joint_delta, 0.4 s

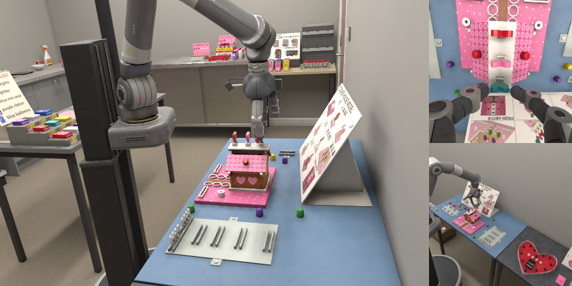R joints 46 15 22 110 -25 65 -115, 486 -226 199, 0 -1 -100, 24 97 -1, 33, tips 0 -30 176, 30 125 157, 0 26 178, -30 124 157. Torso joints 756. Base. Camera 410 -1261 546, -6 94 -34, 100 4 -9

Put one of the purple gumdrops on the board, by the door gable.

R517483485486527510524488t500507498i500499501m500490498r500499501 B500500500
